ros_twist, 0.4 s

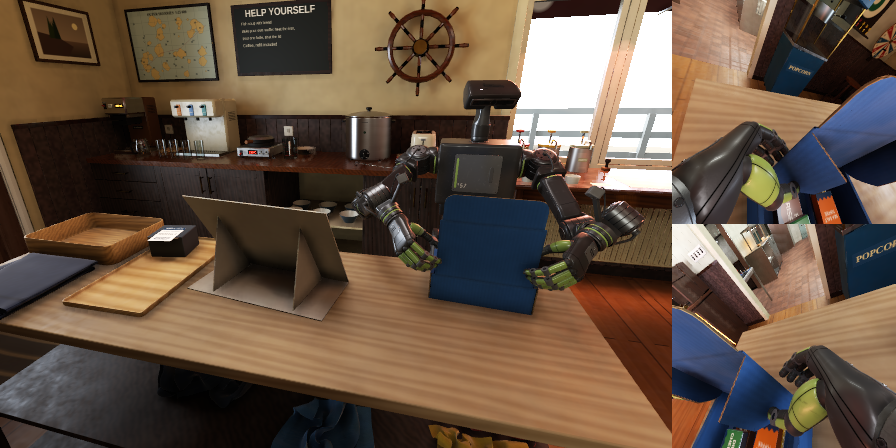R 637 -114 134, -9 87 -49, 97 -4 -26, 46, tips 15 16 124, 21 76 125, 4 77 124, -13 76 121, -29 75 110. L 646 96 133, -16 -86 -49, -97 3 25, 37, tips 15 -18 124, 21 -70 125, 4 -70 125, -13 -69 121, -28 -73 109. Base. Camera 1460 -116 518, -89 -29 -36, -30 95 -1

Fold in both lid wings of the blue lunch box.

right_twist: {linear: {x: -0.007, y: -0.138, z: -0.008}, angular: {x: -0.03, y: -0.06, z: 0.06}}
right_gripper: {position: 0.051}
right_thumb: {thumb_x: -0.001, thumb_y: 0.019, thumb_z: 0.003}
right_index: {index_x: 0.000, index_y: -0.007, index_z: 0.001}
right_middle: {middle_x: 0.000, middle_y: -0.005, middle_z: 0.001}
right_ring: {ring_x: 0.000, ring_y: 0.000, ring_z: 0.000}
right_little: {little_x: 0.002, little_y: 0.005, little_z: -0.001}
left_twist: {linear: {x: 0.009, y: 0.134, z: 0.022}, angular: {x: 0.00, y: 0.00, z: 0.00}}
left_gripper: {position: 0.038}
left_thumb: {thumb_x: -0.001, thumb_y: -0.010, thumb_z: 0.001}
left_index: {index_x: 0.000, index_y: 0.005, index_z: 0.002}
left_middle: {middle_x: 0.000, middle_y: 0.004, middle_z: 0.001}
left_ring: {ring_x: 0.000, ring_y: 0.000, ring_z: 0.000}
left_little: {little_x: 0.001, little_y: 0.003, little_z: 0.001}
cmd_vel: {linear: {x: 0.000, y: 0.000}, angular: {z: 0.000}}
